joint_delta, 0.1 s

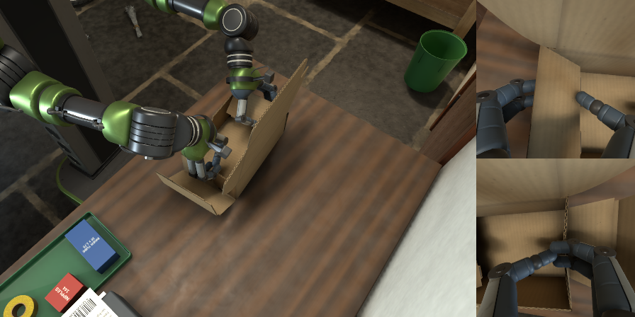R joints -8 7 93 43 -81 92, 554 -73 59, 25 9 -96, 2 -100 -8, 0, tips 0 -7 128, 12 1 128, -12 2 128. L joints -3 -2 96 46 -65 70, 574 124 44, 58 -4 -81, -2 -100 3, 47, tips 0 37 129, 12 -27 133, -12 -27 133. Torso joints 653. Base. Camera 799 -376 745, -27 44 -86, 85 53 1

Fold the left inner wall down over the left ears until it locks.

R503498493504502496500t500501500i500502502m500502503 L486505479468522511485t500507502i500516492m500516493 T498 B500500500
